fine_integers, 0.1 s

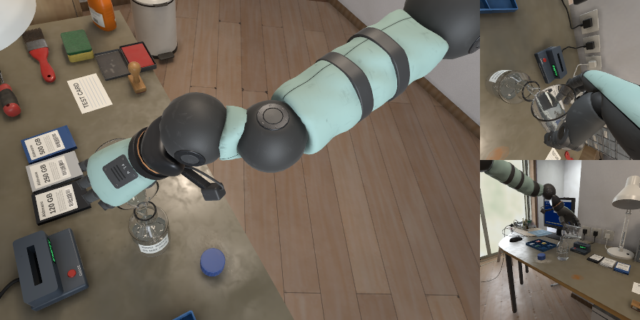R 721 -93 177, -17 -61 -78, 95 10 -29, 61, tips 15 11 124, 24 86 125, 5 87 126, -14 86 122, -35 78 109. Camera 748 211 653, -36 -45 -82, -87 48 12
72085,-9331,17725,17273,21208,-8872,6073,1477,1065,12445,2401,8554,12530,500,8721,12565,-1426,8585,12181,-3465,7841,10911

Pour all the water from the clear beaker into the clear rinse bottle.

72119,-9128,17763,16772,21016,-9059,4623,1792,4866,11540,2202,6462,12325,500,7332,12392,-1430,8132,12167,-3456,7887,10911
